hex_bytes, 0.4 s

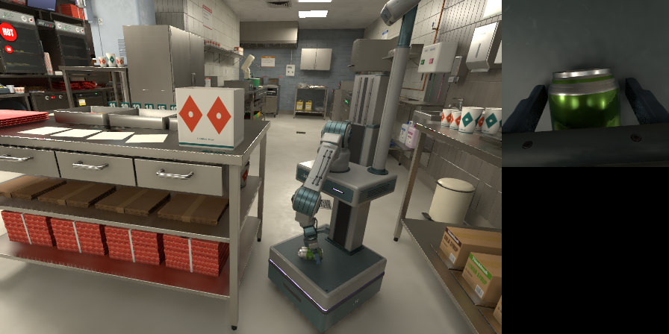R 375 900 1134, 33 95 -2, -7 1 -100, 86. Camera 1171, 1 34 94, 100 -2 0

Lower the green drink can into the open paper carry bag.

800800800800800800461
